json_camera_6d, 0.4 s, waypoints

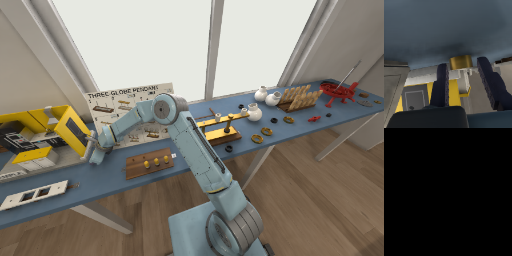R -487 140 652, -70 59 40, 17 68 -71, 36. Base. Camera 1429, 0 -72 -69
{"arm": {"position": [-0.487, 0.140, 0.652], "rotation": [0.693, 0.433, 0.577, 0.171, 0.679, -0.714], "gripper": 0.036}, "base": [0.000, 0.000, 0.000]}

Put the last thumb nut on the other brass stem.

{"arm": {"position": [-0.487, 0.144, 0.651], "rotation": [0.694, 0.432, 0.576, 0.171, 0.679, -0.714], "gripper": 0.036}, "base": [0.000, 0.000, 0.000]}
